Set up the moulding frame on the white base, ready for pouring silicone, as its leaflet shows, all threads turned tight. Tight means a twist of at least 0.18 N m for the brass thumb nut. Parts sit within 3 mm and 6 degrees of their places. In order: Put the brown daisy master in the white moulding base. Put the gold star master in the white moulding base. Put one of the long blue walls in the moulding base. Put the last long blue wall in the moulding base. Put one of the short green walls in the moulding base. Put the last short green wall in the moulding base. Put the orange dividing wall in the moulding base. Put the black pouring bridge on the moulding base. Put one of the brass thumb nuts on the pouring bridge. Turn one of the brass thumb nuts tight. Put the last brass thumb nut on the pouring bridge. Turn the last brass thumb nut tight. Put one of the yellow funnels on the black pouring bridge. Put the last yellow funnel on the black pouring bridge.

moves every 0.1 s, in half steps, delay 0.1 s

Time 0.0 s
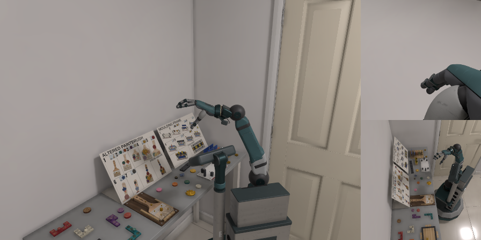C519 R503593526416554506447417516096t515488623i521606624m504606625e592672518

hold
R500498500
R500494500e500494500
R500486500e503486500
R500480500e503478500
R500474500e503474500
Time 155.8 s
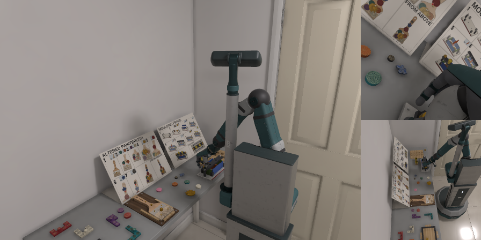C519 R530696585500600501431499573013t518528624i515568626m506543574e591574527

R526500525499510499500
R534502534500512500500
R547502536500514500500i497500499
R535502538499512499500t499500500i497490498
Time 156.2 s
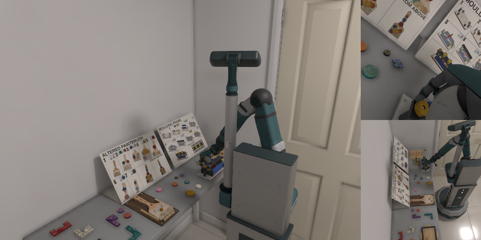C519 R534696588499600501435499576020t516526624i517577627m506543574e591574527

R502500541i499489498
R473500541501500499500i500497499
R460502531500496500500i501500500
R467500500500494500500
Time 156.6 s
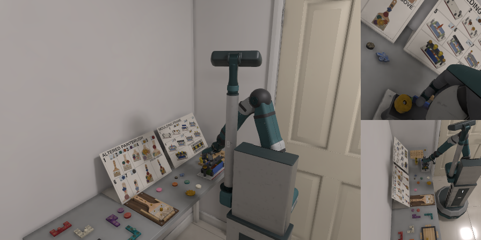C519 R534697597500600500439500579015t515525624i515567625m506543574e588576533

R474498475500490500500
R467498467501490501500t505501500
R462500470501490501500t510503501
R476498468501492501500t514509500
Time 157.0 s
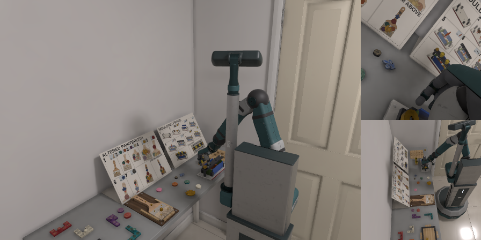C519 R528697593500600500433500575026t506515624i516568625m506543574e587576532

R500498462500494500500t510514499
R529500460500500500500t503506499
R544500471500504500500t498500500
R535500500500508500500
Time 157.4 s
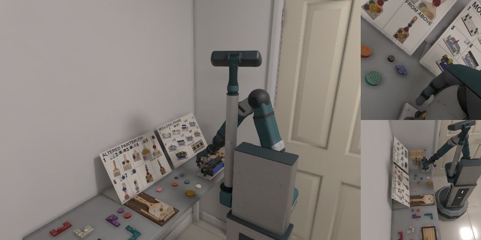C519 R530697585500600500431500573013t519528624i516568625m506543574e590574527

R526500525500510500500t497498500
R533502533499512499500
R545502535499514499500i496499500
R534502537499512499500i497490499
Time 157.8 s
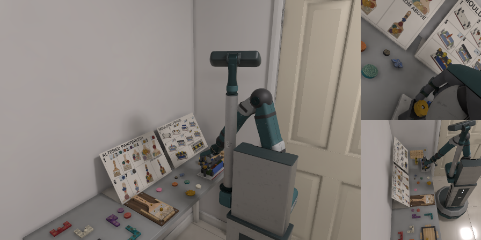C519 R535697589500600500436500577020t515526624i516578626m506543574e592574528

R507500540i499489498
R494500529i500497499
R498500513
hold
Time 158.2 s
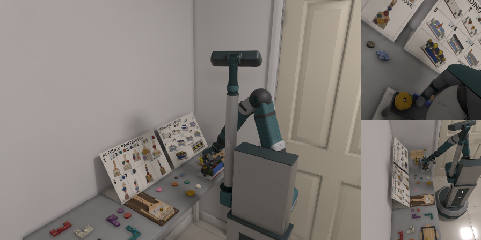C519 R537697596500600500440501580015t515525624i515567625m506543574e591575531

Ri500501500
hold
hold
R480500510501498501500
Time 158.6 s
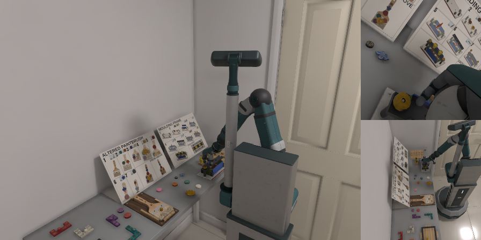C519 R537697596500600500440500580015t515526624i515568625m506543574e591575531

R460500518501496501500
R462500500500492500500
R473500473500490500500
R470498468500490500500
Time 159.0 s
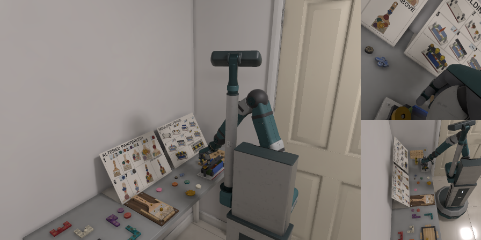C519 R531697596500600500436500577018t509523624i515568625m506543574e588576532

R463500471500490500500t510503501
R476500468501492501500t513509500
R500498462500496503500t510514499
R529498460499500501500t503506499
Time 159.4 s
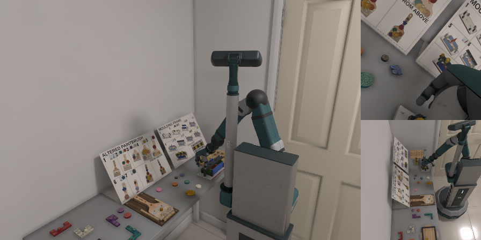C519 R526697589500600500431500573017t517524625i515568625m506543574e588575529

R541500471500504500500t498500500
R535500500500506500500
R526500525500510500500
R534500534499512499500
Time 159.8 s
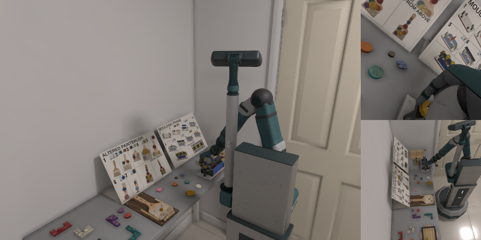C519 R532697585500600501433499574015t516526624i517568625m506543574e591574527

R547502536499514499500t499499500i497498500
R534502537499512499500i498489499
R502500541i500490499
R473500541501500499500i500497500
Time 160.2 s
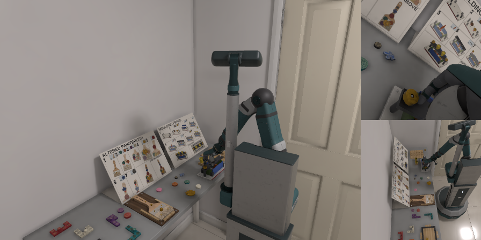C519 R538697593500600500439500580016t515525624i515569625m506543574e591575530

R460502531500496500500i501500500
R467500500500494500500i500501500
R474498475501490501500i500501500
R469498469501490501500t504502500
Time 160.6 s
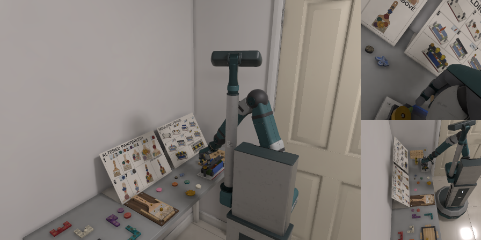C519 R531697596500600500437501577017t509524624i515568625m506543574e588576532

R462500470500490500500t510503501
R475500466500492500500t514509500
R500498462501494501500t511514499
R529498460501500501500t503506499
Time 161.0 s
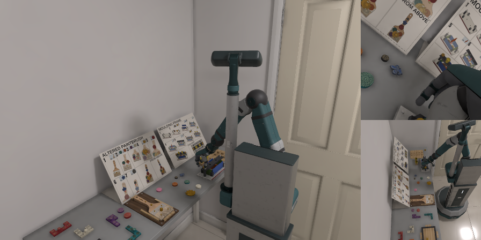C519 R526697589501600500431500573017t517524625i515568625m506543574e588576530

R542500469499504501500t498500500
R537502499500508500500
R527500527500510500500t497498500
R534500534499512499500
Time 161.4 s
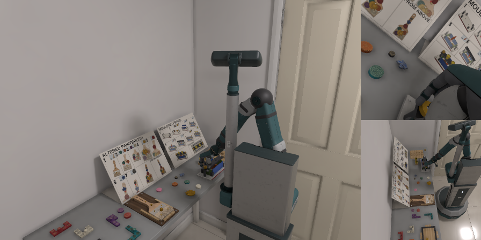C519 R533697585499600501433499574015t516526624i518568626m506543574e591574527

R547502536499514499500
R534502537499510499500i499489498
R501500540500506500500i500490498
R473500541500500500500i500497499
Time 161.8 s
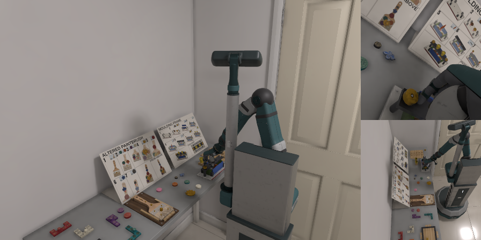C519 R538697593500600500439500579016t515525624i515568625m506543574e591575530

R460500531500496500500i500500501
R466498501500492500500i500501501
R474498475500490500500
R469500469501490501500t504502500
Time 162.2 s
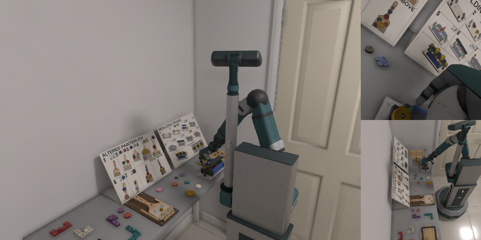C519 R531697596501600500436501577017t509523624i515568626m506543574e588576532

R463500469501490501500t510503501
R476498465501492501500t514509501
R500498462500496500500t511514499
R529500463t503506499
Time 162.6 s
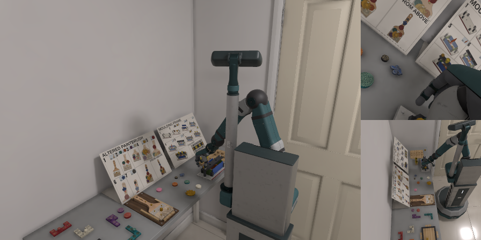C519 R526697589500600500431500573017t517524625i515568626m506543574e588576529

R541500471500504500500t498501500
R535500500500508500500t497498500
R529500525500510500500t497498500
R534500534500512500500
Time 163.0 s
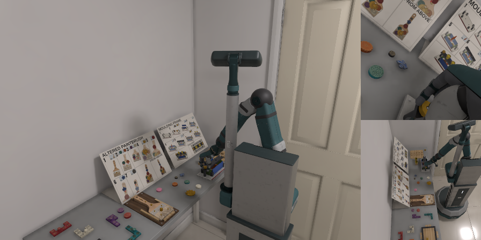C519 R532697585500600500433500574014t517527624i517567626m506543574e591574527

R547500536500514500500i497501500
R535502538499512499500i498491498
R502500541i499489498
R473502541i499497499
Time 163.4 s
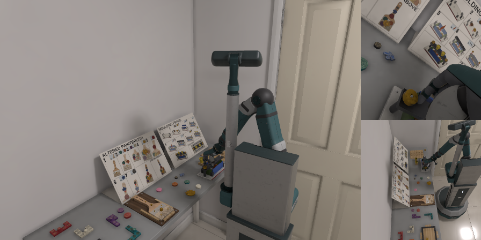C519 R538697593500600500439500579016t515525624i516569625m506543574e591575530

R462502529500496500500
R467498500500492500500i500501500
R473498473501490501500
R467498467501490501500
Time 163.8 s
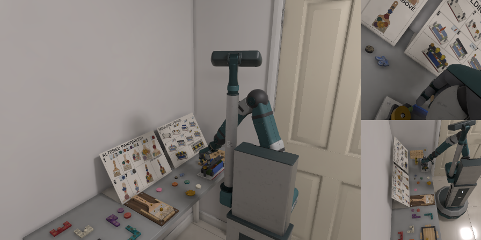C519 R532697597501600500437501578017t512524624i515568625m506543574e588576533

R463498471500490500500t510503501
R476498468500492500500t514509500
R500500462t510514499
R527500462t503506499
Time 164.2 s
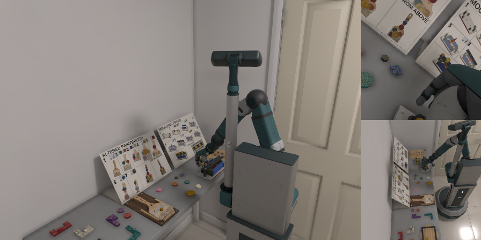C519 R526697589501600500431500573017t517524625i515568625m506543574e588576530

R542500472500504500500t498500500
R537500499500508500500t497498500
R527500521500508500500t497498500
R520500522500506500500
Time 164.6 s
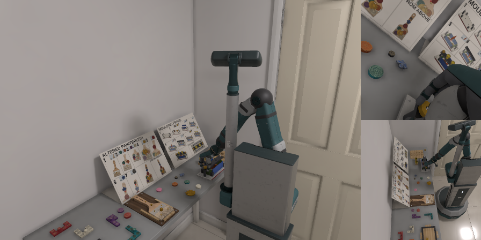C519 R532697585500600500433500575015t516526624i517569625m506543574e591574527

Ri498499500
R515502508i498492499
R511502500499502499500i499488499
R507502499i499485498
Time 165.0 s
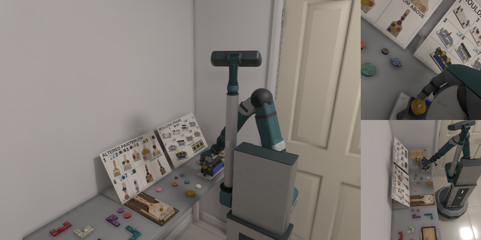C519 R534697588499600501435499576021t515525624i516578626m506543574e591574528

Ri500483498
R509502498i500481497
R518502502499504499500i501480497
R532502511499508499500i502479496
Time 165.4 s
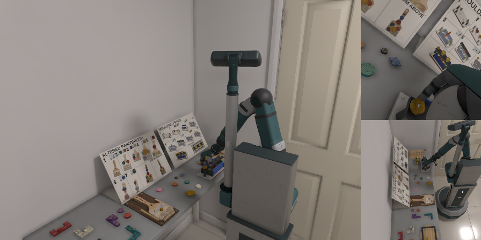C519 R534697589500600500435499576020t515525624i513577626m506543574e591574528

R532502523499510499500i503477496
R511502533500508500500i503479495
R483500540i501492498
R463500537500498500500i499509502
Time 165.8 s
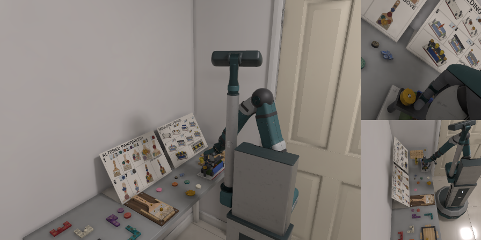C519 R537697594499600500440500580009t515525624i517555622m506543574e590575531

R463500515500494500500i498513503
R472500485500490500500i499511502
R472498469500490500500
R463498469500490500500t507502501i500503501
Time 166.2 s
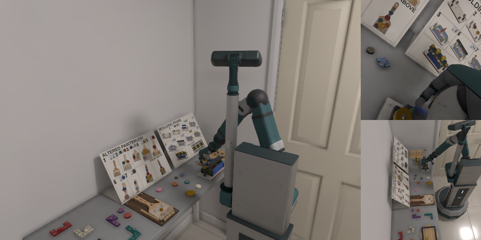C519 R531697595500600500436500577017t507523624i515566625m506543574e587576532

R469500469501490501500t513504501
R486498461501492501500t517511501
R513498461t512513499
R537500466499502501500t502503500
